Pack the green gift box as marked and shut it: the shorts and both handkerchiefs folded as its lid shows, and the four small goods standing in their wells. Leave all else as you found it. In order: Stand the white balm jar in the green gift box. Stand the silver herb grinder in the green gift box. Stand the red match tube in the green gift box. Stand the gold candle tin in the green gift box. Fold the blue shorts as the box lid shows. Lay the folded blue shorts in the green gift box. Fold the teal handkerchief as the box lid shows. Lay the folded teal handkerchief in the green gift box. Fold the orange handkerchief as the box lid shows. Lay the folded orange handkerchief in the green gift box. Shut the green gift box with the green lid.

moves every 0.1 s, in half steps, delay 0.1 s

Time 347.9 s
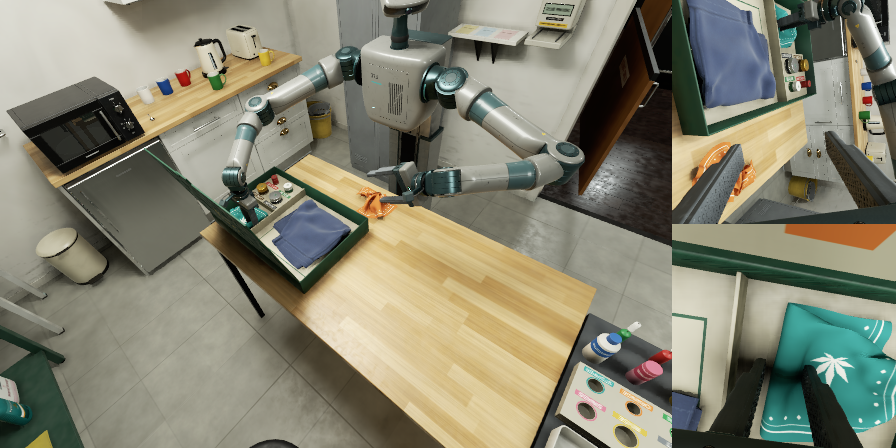C547 R385744479496600503425495566030e405656558 L516678449435550557463413533090e642652431

R491502512501500502490
R490502513501500502490
R491502512
hold
hold
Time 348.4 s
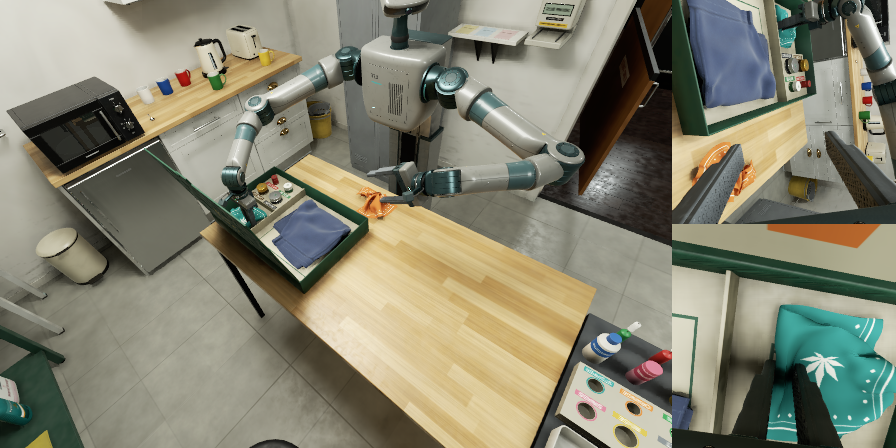C547 R383744481495600504425493566020e405656559 L516678449435550557463413533090e642652431

hold
R496502508500500500494
R495502509500500500490
R493502511500500500494
R491502512500500500495
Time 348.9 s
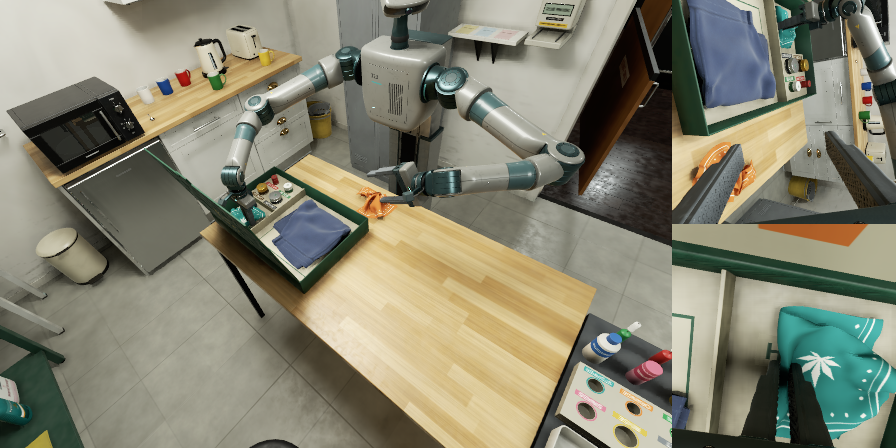C547 R383744481495600504425493566008e405655559 L516678449435550557463413533090e642652431

hold
R492506509
R495506506
hold
R499506506500502500490
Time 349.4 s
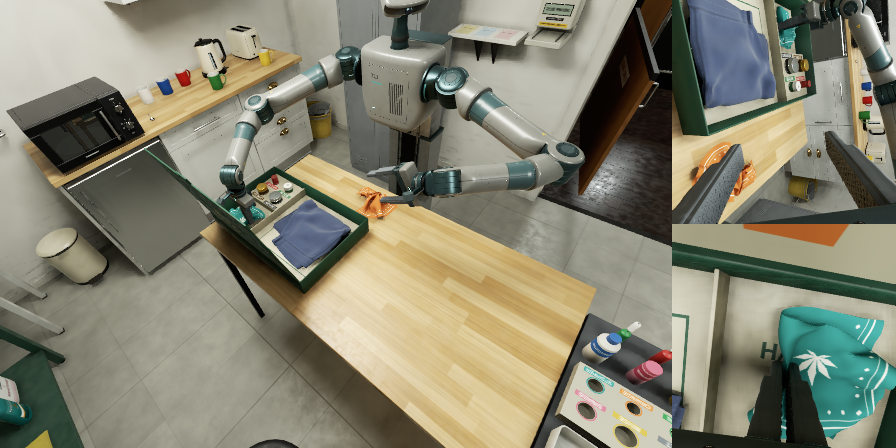C547 R381744482495600504425493566005e404655560 L516678449435550557463413533090e642652431

hold
R499508506500500500500
hold
R499506506
R498496507
R496486508499500498500
R495476509498500497500
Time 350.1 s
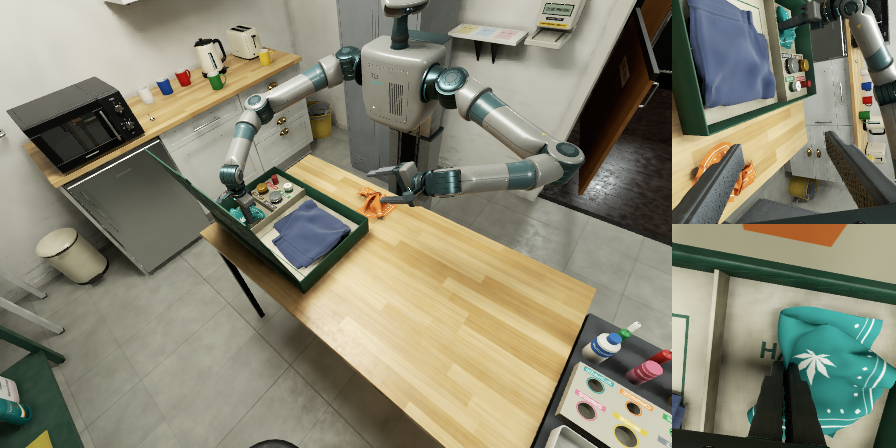C547 R381743482495600504425493566003e404655560 L516678449435550557463413533090e642652431

R496470508
R498464507498500497500
R498464507498500497500
R498474504
hold
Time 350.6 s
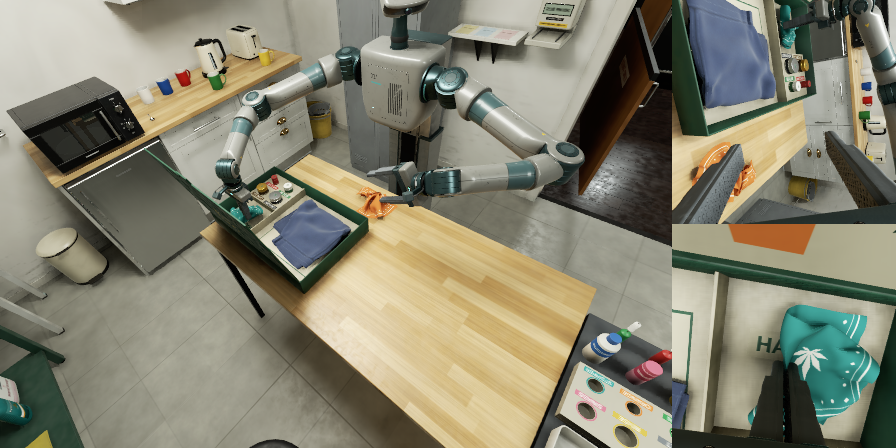C547 R380736483497600503425496566003e402651563 L516678449435550557463413533090e642652431

hold
hold
hold
R498484507497500500500
R493470511496500501500
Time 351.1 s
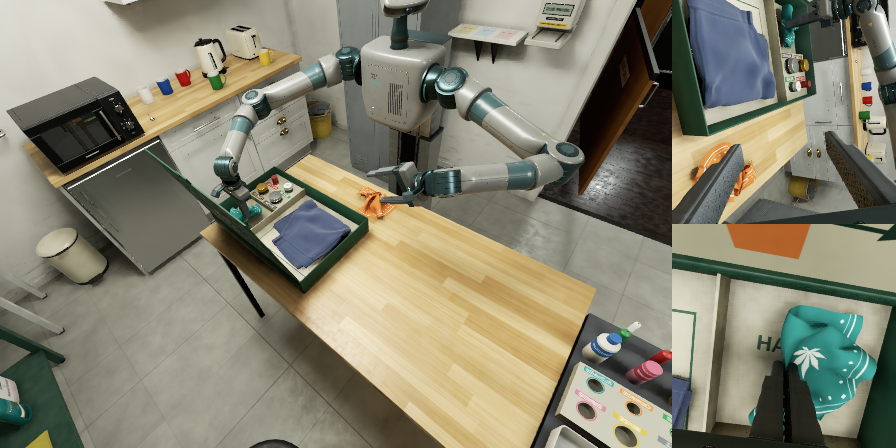C547 R380735483497600502425496566003e402651564 L516678449435550557463413533090e642652431

R490458513494500499500
R490456513494500499500
R489456511494500499500
R490458510496500501500
R491458512496500501500
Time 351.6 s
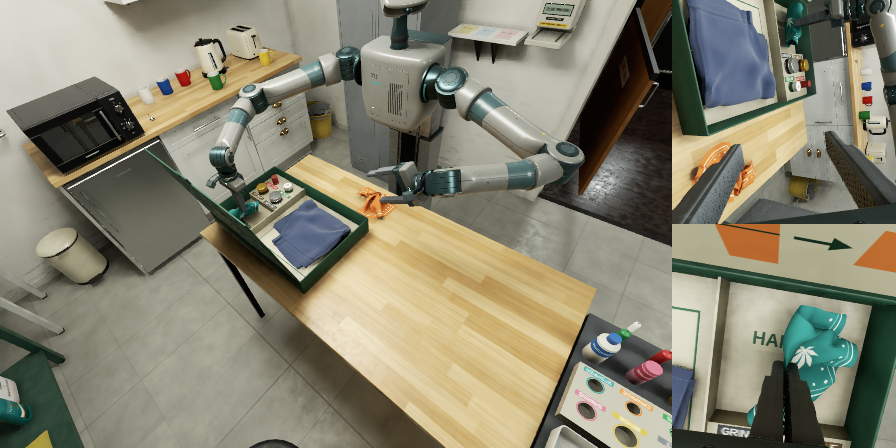C547 R378727485497600498425499566003e400647568 L516678449435550557463413533090e642652431

R491456512496500501500
R493450511494500502500
R495444509492500503500
R499440508494500505500
R497438510494500505500
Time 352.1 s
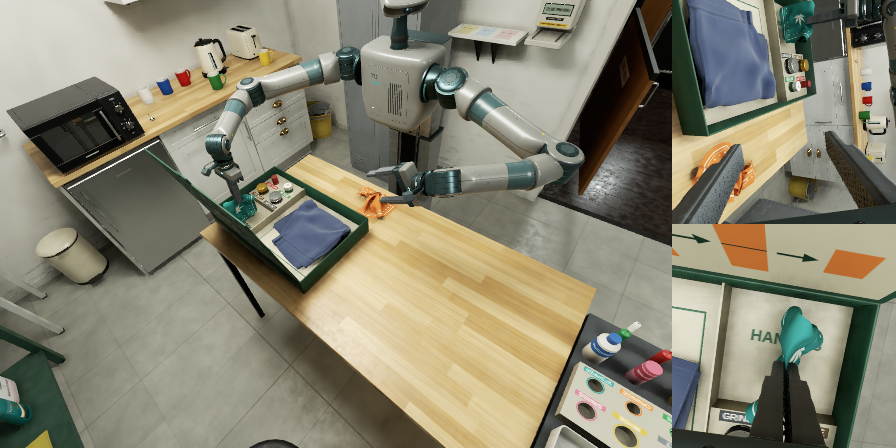C547 R376716487495600494425500566003e398642574 L516678449435550557463413533090e642652431

R499440508494500505500
R498442507494500505500
R499460506495500504500
hold
hold
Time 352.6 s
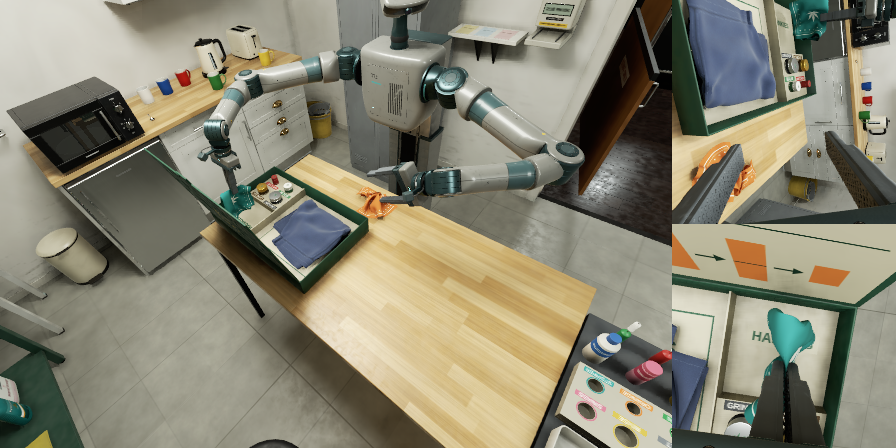C547 R376704488491599490425500566003e396636580 L516678449435550557463413533090e642652431

hold
hold
hold
R501498504
hold
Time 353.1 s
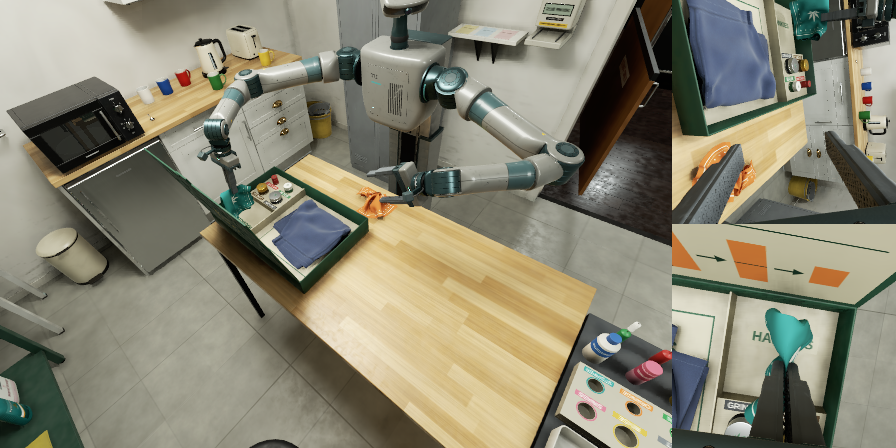C547 R376704488491599490425500566003e396636580 L516678449435550557463413533090e642652431

hold
hold
hold
hold
hold
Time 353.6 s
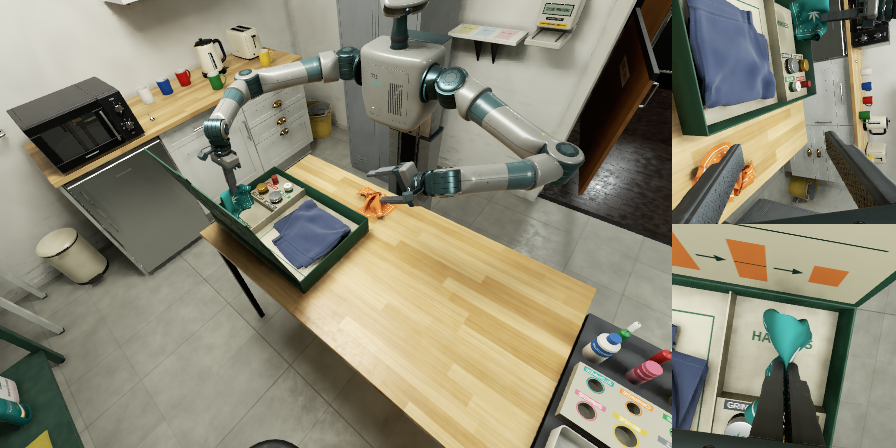C547 R376704488491599490425500566003e396636580 L516678449435550557463413533090e642652431

hold
hold
hold
R514496489
R529496475502500499500
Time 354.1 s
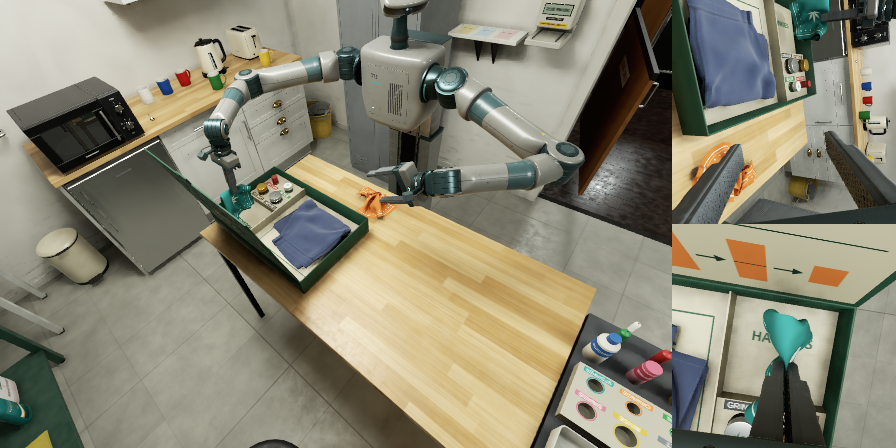C547 R376704488491599490425500566003e396636580 L516678449435550557463413533090e642652431

R540494467503500498500
R541494465
R540494467503500498500
R540496467503500498500e516492452 Le496502498
R540496467
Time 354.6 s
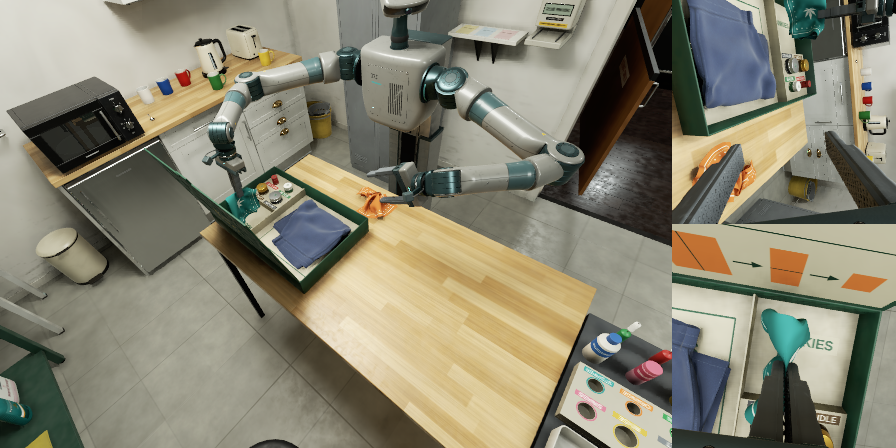C547 R384703480493599492425500566003e398636572 L516678449435550557463413533090e642652431

R540496467503500498500
R537500469502500496500
R530504474
R528510478500500497500
R527512479502500499500
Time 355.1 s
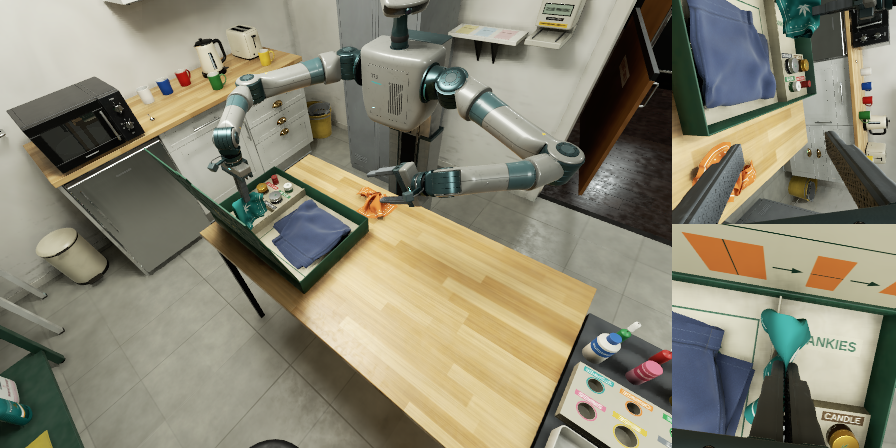C547 R393704472495600494425500566003e402635562 L516678449435550557463413533090e642652431

R528512478503500498500
R525512480503500498500
R519516488501500494500
R510522497498500494500
R502526503495500494500
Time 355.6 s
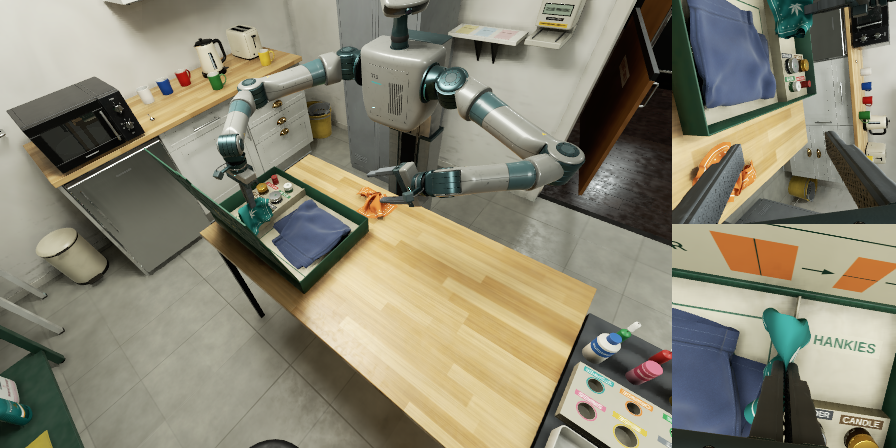C547 R397708468497600496425501566003e404637557 L516678449435550557463413533090e642652431

R500526503495500494500
R500526503495500494500
R500524503497500492500
R493520508494500492500
R487514513494500492500
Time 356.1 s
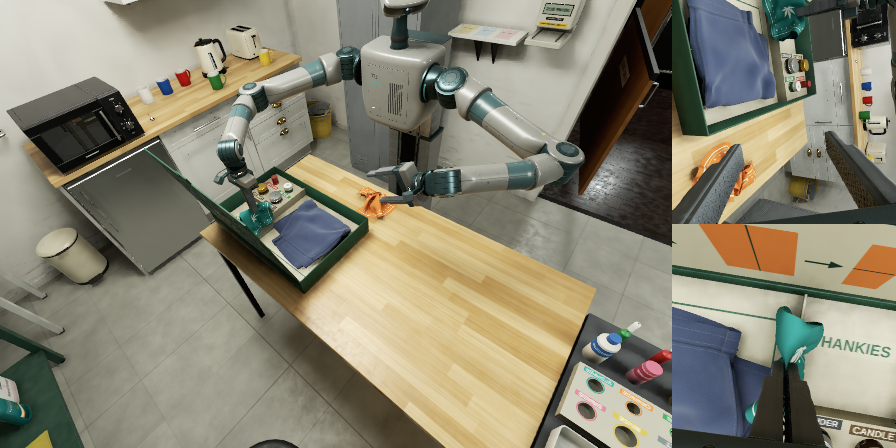C547 R397714468503600492425507566003e403642559 L516678449435550557463413533090e642652431

R483512518491500492500
R483508518491500492500
R482508519491500492500
R483508518494498492500
R483510518494498492500
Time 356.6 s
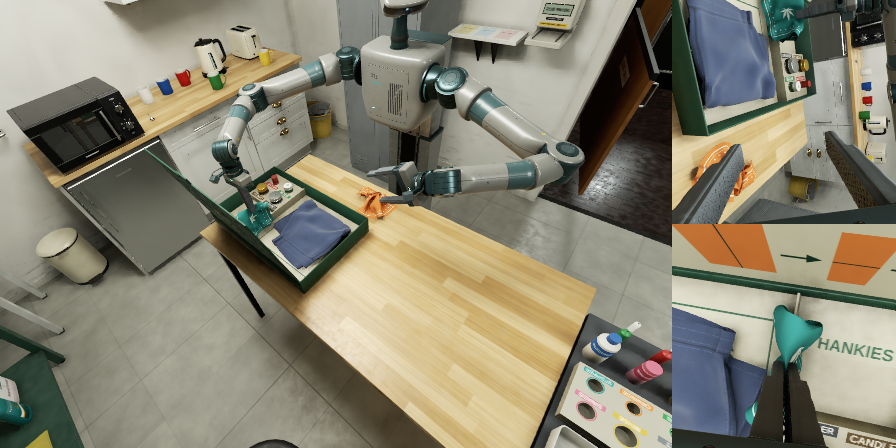C547 R393717472509599487426516565003e401645565 L516678449435550557463413533090e642652431

R483510518493500491500
R483508518491500492500
R482510519491500492500
R485512519492500493500
R485512517494500492500
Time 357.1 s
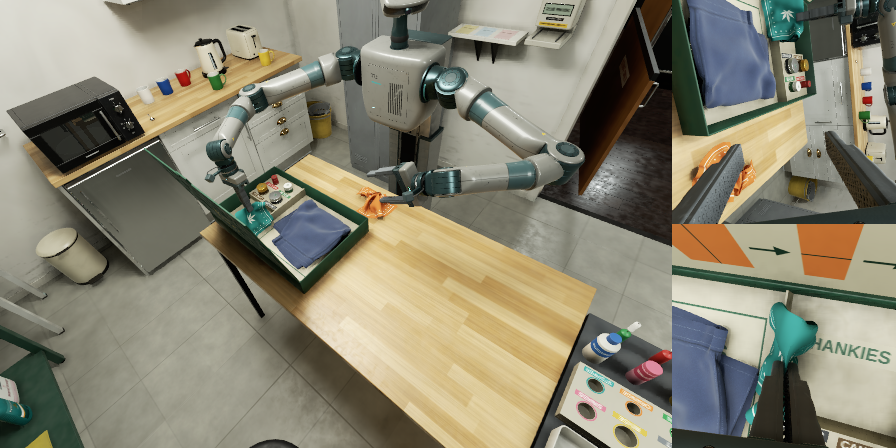C547 R390720475516597481427524563003e399648571 L516678449435550557463413533090e642652431

R485512517494500492500
R485514517494500492500
R485516517494500495500
R485514517494500495500
R485514517494500495500
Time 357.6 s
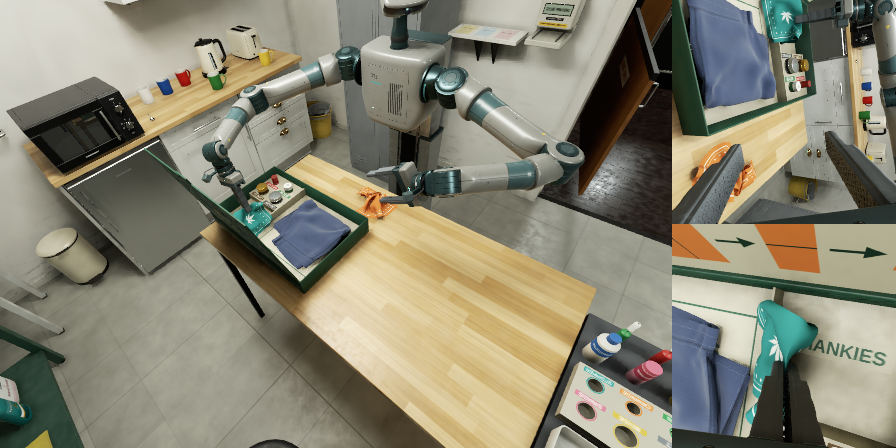C547 R386723478520595477428530562003e398651575 L516678449435550557463413533090e642652431

R485514517494500492500
R485514517494500492500
R487512515495500494500
R491508512495500496500
hold
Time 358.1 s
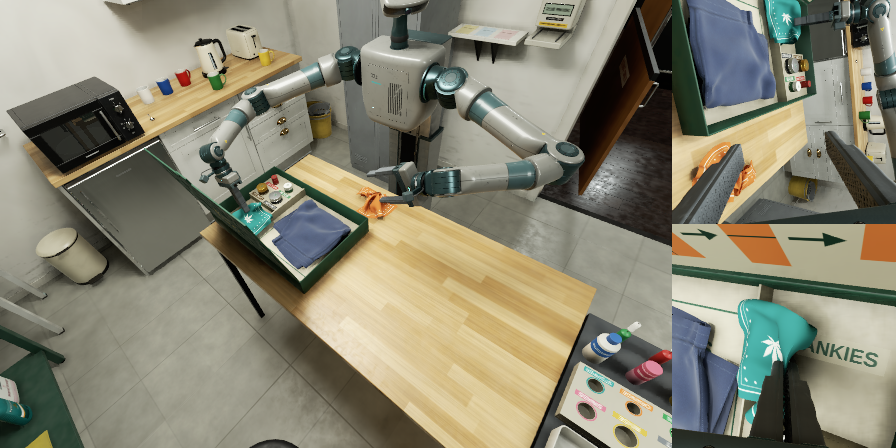C547 R383726481525593473429537561003e398654578 L516678449435550557463413533090e642652431

hold
R501498502500500500500
hold
R500500503
R495504506
